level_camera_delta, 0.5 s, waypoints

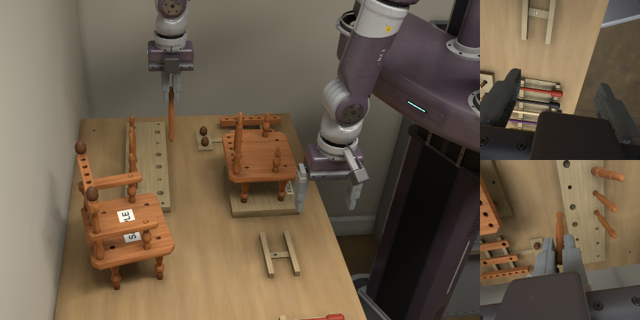R -114 684 1114, -1 100 0, -99 -1 -14, 11. L 204 721 819, 0 100 0, 99 0 13, 90. Base. Camera 925, 4 61 79, 100 -6 0

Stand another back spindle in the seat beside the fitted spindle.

R604468421499500499489 L500500499500500500500 B500500500
